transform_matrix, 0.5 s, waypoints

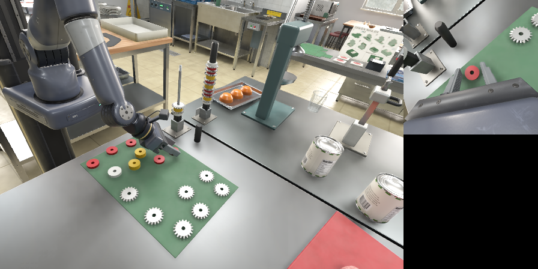R 557 46 22, 44 56 -71, 79 -61 0, 45. Base. Camera 859 -420 512, -32 73 -61, 87 48 11
matrix: 0.432 0.790 0.435 0.557 0.559 -0.613 0.558 0.046 0.708 0.002 -0.707 0.022; gripper: 0.045
base: 0.000 0.000 0.000

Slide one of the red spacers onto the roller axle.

matrix: 0.432 0.790 0.436 0.556 0.559 -0.613 0.557 0.046 0.708 0.003 -0.707 0.017; gripper: 0.030
